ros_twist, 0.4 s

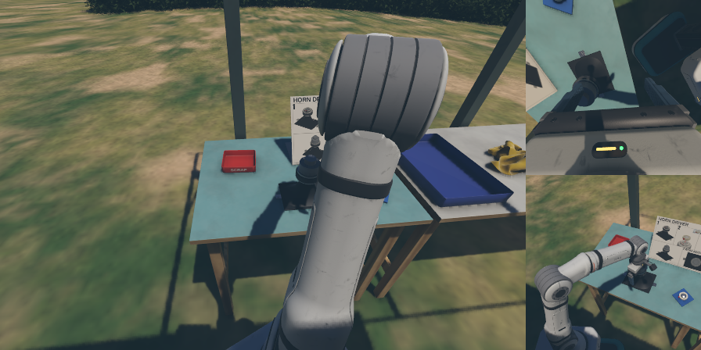R 380 -357 255, -1 -1 -100, -81 59 1, 110. Camera -2 109 668, 67 -37 -65, -48 -88 0

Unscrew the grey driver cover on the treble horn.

twist: {linear: {x: 0.155, y: 0.023, z: -0.030}, angular: {x: -0.01, y: -0.01, z: -1.91}}
gripper: {position: 0.110}
